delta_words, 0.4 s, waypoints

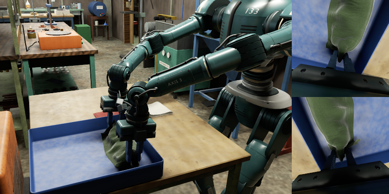R -109 475 882, -10 99 -2, -91 -10 -40, 29. L -31 476 691, -9 100 -4, 92 10 38, 20. Base. Camera 518, 1 37 93, 100 -2 0

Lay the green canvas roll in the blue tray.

R right 0 tipaway 0 open 9 L up 1 tipaway 0 open 9 B500499501
